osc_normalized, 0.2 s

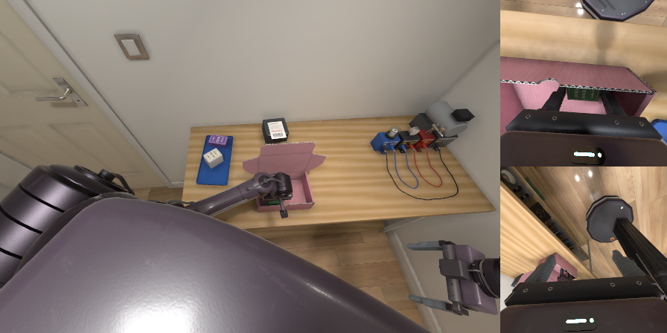R 323 -323 274, -3 34 -94, -100 -10 0, 110. L 439 82 29, 14 8 -99, -52 85 0, 68. Head 27 58. Camera 115 29 807, 47 24 -85, 46 -89 0

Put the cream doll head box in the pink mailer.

[0.000, 0.000, 0.000, 0.000, 0.000, 0.000, -1.00, -0.001, 0.003, 0.164, 0.000, 0.000, 0.000, -0.24, 0.000, 0.000]
